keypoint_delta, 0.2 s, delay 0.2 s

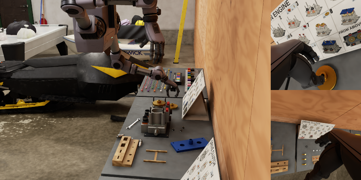R 58 301 1335, -36 89 29, 62 46 -64, 96, tips 15 -12 123, 26 105 124, 5 106 125, -16 106 122, -40 102 103. L 266 845 2232, 1 100 -4, -99 0 -15, 42, tips 15 -18 124, 23 -75 126, 5 -75 125, -11 -40 66, -27 -38 60. Base. Camera 1753, -1 33 94, 100 2 0

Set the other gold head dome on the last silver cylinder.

R500500500t500500500 L505530516494500505502500511t500500500i500500500r500501501l500500500
